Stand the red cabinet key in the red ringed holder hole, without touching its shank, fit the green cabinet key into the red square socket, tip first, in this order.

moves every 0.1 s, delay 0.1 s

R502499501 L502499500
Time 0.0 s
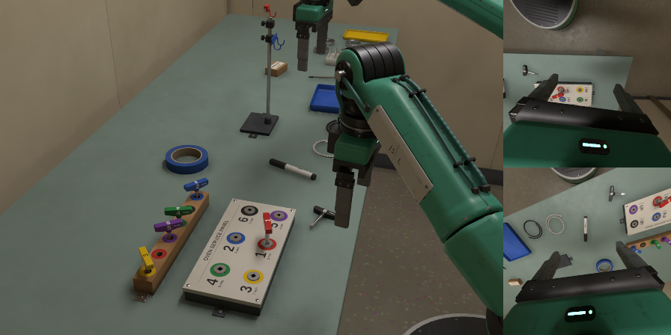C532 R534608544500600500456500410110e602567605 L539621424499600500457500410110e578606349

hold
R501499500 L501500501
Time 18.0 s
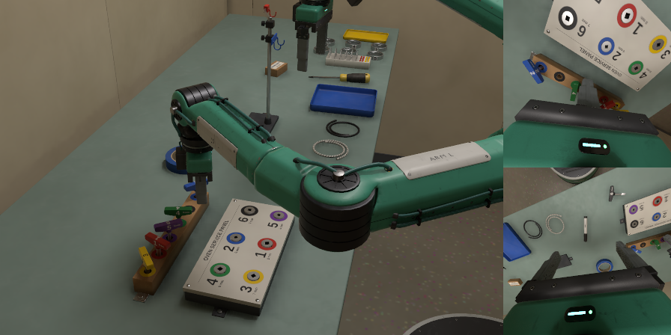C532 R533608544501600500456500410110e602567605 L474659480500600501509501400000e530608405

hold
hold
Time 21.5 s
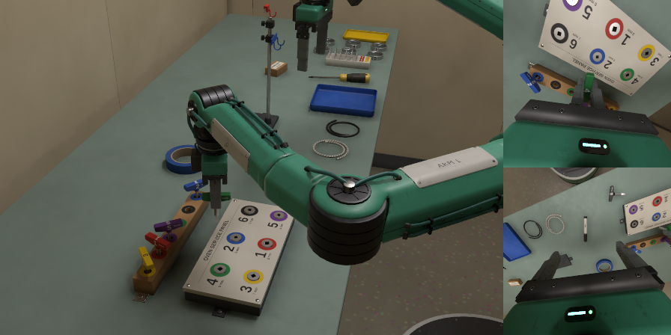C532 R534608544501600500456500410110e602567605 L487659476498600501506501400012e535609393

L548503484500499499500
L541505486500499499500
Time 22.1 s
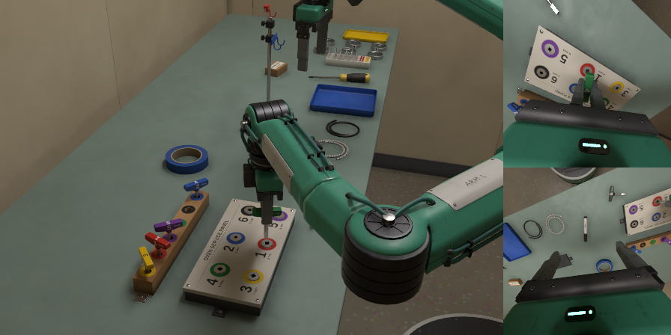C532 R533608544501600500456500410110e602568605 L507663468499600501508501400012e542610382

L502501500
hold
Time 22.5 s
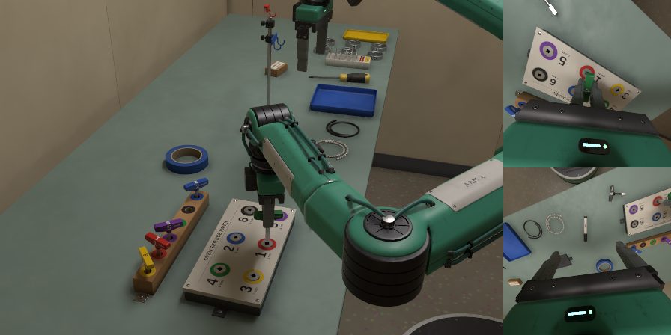C532 R533608544501600500456500410110e602568605 L507664468499600501508501400012e542610382

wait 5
L500501501
L500503501
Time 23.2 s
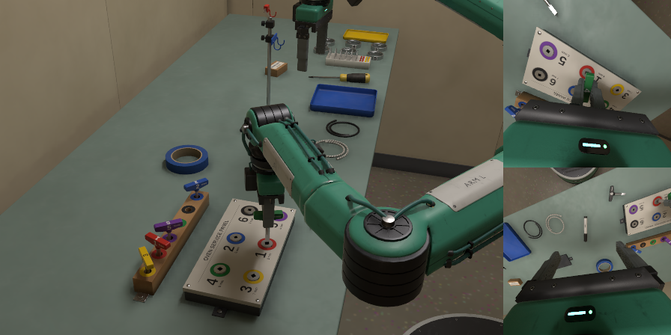C532 R533608544501600500456500410110e602568605 L507664469499600501508501400012e542610382

L501503501
L501502501
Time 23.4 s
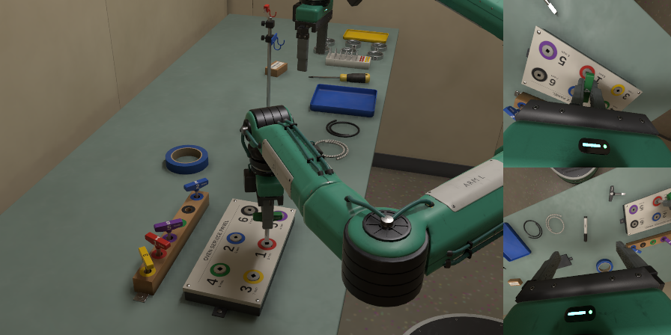C532 R533608544501600500456500410110e602568605 L507665469500600501508501400012e542611382

L501501501
L501502500
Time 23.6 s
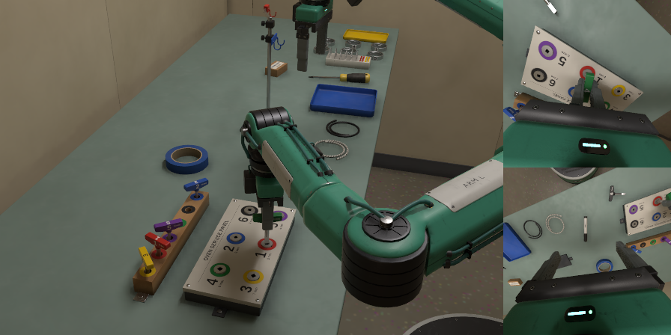C532 R533608544501600500456500410110e602568605 L507666469500600501508501400012e542611382

L502503500
L502503500
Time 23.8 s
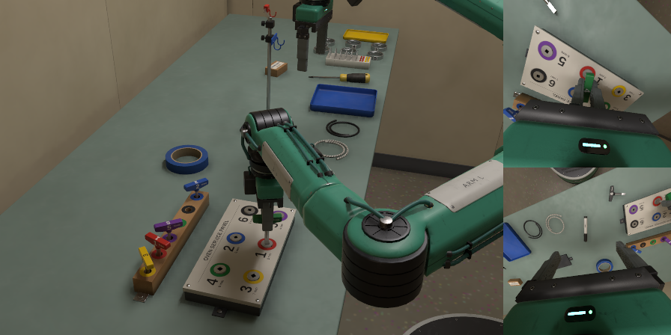C532 R534608544500600500456500410110e602568605 L507666469500600501508501400012e542611382

hold
hold
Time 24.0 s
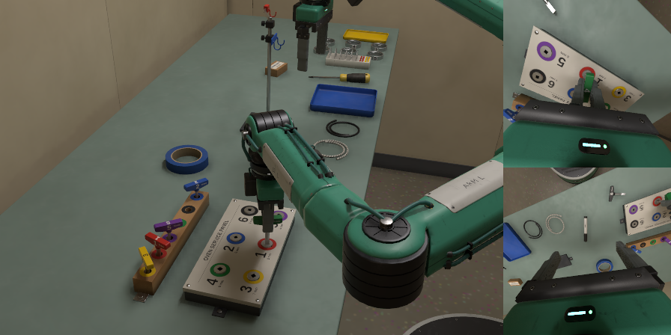C532 R533608544501600500456500410110e602568605 L507667469500600501508501400012e542611382

hold
hold
L501501501
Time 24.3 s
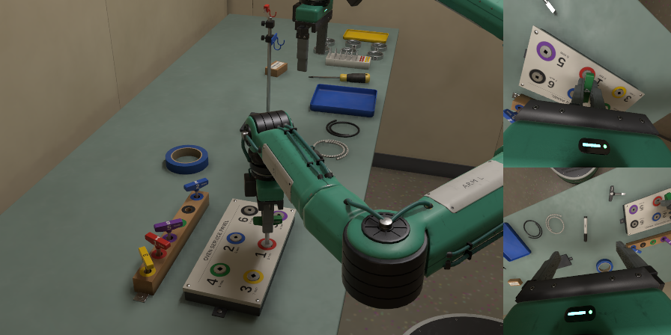C532 R533608544501600500456500410110e602568605 L507667469499600501508501400012e542611382

L501504501
L501505501
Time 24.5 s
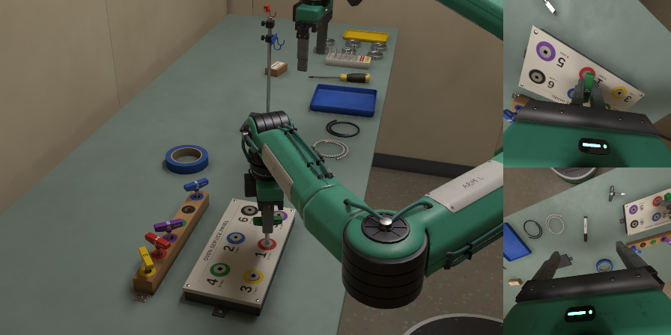C532 R534608544501600500456500410110e602568605 L507668469500600500508500400012e542612382

L501503501
L501501501
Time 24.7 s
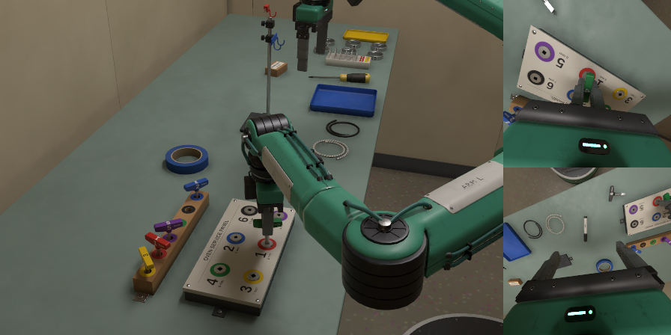C532 R534608544500600500456500410110e602568605 L507669469500600500508500400012e542612382

hold
hold
L501501500500500500515
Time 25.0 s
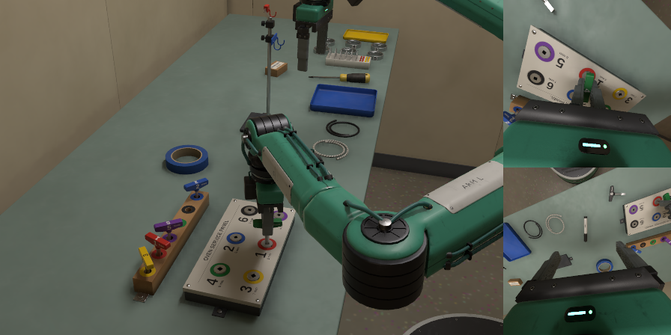C532 R534608544500600500456500410110e602568605 L507669469500600500508500400012e542612382

hold
hold
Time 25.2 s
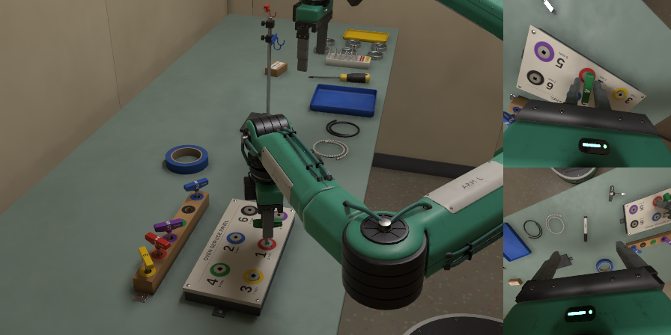C532 R533608544501600500456500410110e602568605 L507670469500600500508500400027e542612382

L502498501
L502495501
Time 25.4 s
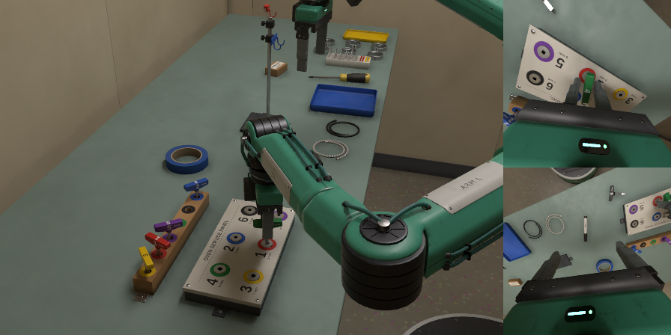C532 R533608544501600500456500410110e602568605 L507670469500600500508500400027e542612382

L501489500
L501479500
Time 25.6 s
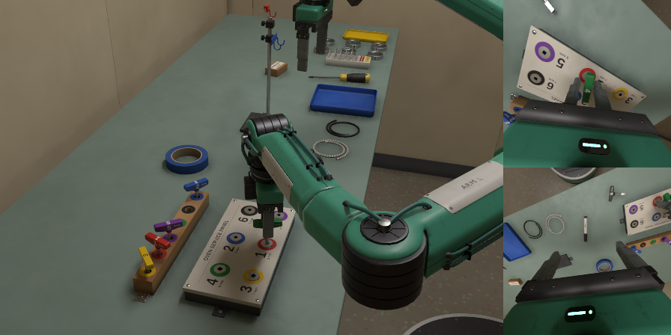C532 R533608544501600500456500410110e602568605 L507668469500600501508501400027e542612382

L501468500
L501459501e498484501
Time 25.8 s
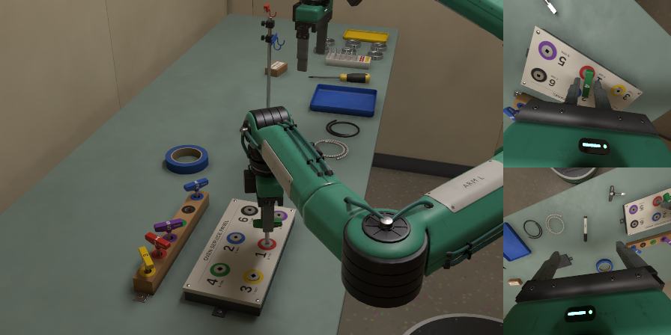C532 R533608544501600500456500410110e602568605 L507661469500600501508501400027e542610382

L501457500
L501463500
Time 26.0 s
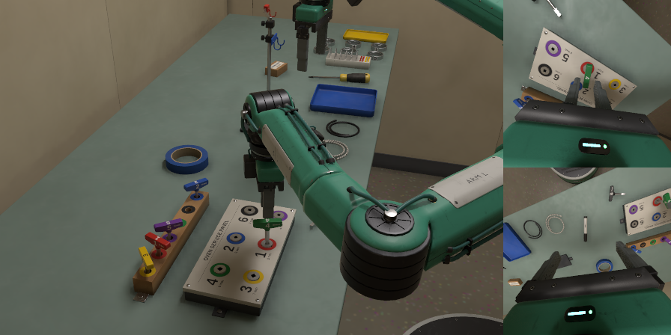C532 R534608544501600500456500410110e602567605 L507652469499600501508501400027e541606382

L501475500
L501486501
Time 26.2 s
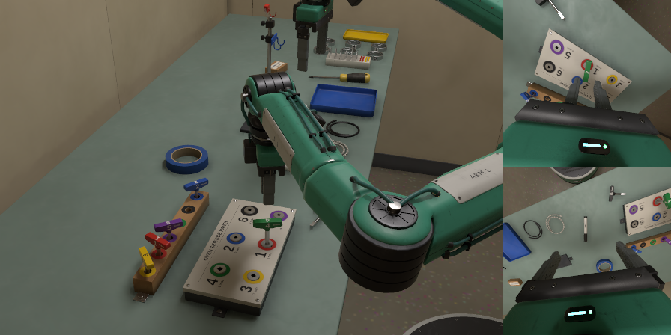C532 R534608544501600500456500410110e602567605 L507646468500600501508501400027e541604382

hold
L502498500
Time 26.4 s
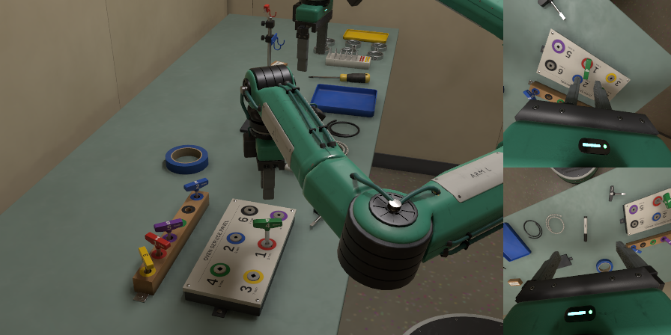C532 R533608544501600500456500410110e602567605 L507645469500600501508501400027e541604383

hold
hold
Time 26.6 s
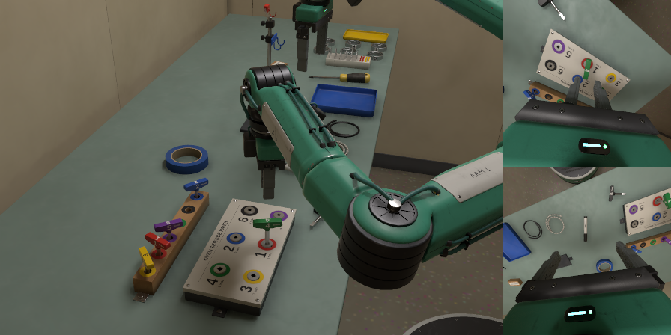C532 R533608544501600500456500410110e602567605 L507645468500600501508501400027e541604382

L501499501
hold
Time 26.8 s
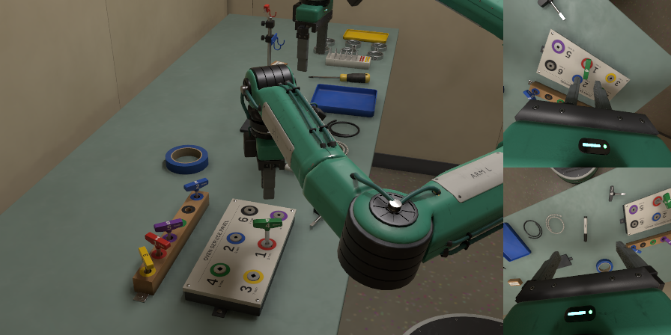C532 R533608544501600500456500410110e602567605 L507645468500600501508501400027e541604383

hold
hold
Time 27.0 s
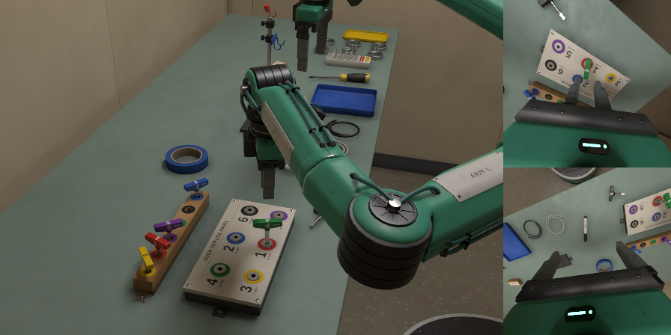C532 R533608544501600500456500410110e602567605 L507645468500600501508501400027e541604383

hold
hold
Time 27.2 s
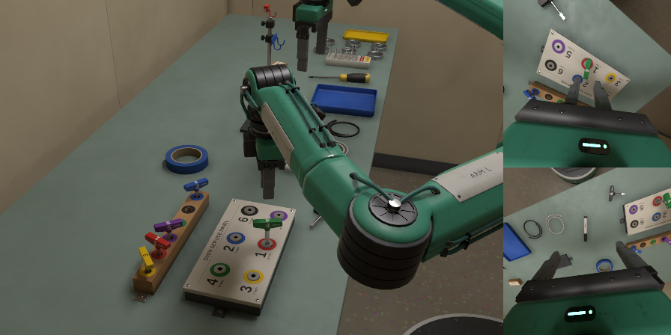C532 R533608544501600500456500410110e602567605 L507645468500600501508501400027e541604383

done
